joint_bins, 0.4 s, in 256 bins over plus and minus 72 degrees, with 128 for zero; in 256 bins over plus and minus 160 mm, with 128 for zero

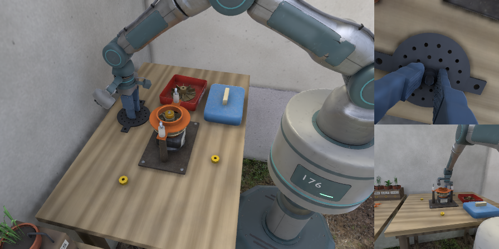R joints 73 58 70 1 52 -1, 237 -655 17, 1 1 -100, 95 31 1, 21. Torso joints 163. Base. Camera 711 -124 620, -61 -38 -69, -52 85 0

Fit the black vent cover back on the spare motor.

128 126 128 128 129 128 1 128 128 128 128
